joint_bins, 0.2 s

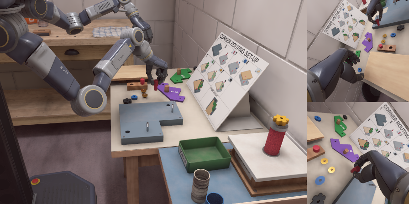R joints 8 46 -48 85 17 -83 28, 564 -10 107, 0 -1 -100, 96 26 0, 13, tips 15 32 124, 23 59 125, 6 60 125, -10 43 56, -22 42 51. L joints 55 67 -56 73 81 -85 -42, 559 315 178, 0 0 -100, -65 76 0, 40, tips 15 -19 124, 21 -75 125, 4 -75 125, -12 -75 122, -28 -77 109. Torso joints 573. Base. Camera 314 -985 572, 21 85 -49, 97 -23 2

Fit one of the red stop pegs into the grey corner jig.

142 128 135 124 132 131 116 0 128 128 128 128 128 128 128 128 128 128 128 128 128 128 128 128 128 128 128 128 128 128 108 128 128 128 128 128 128 128 128 128 128 128 128 128 128 128 128 128 128 128
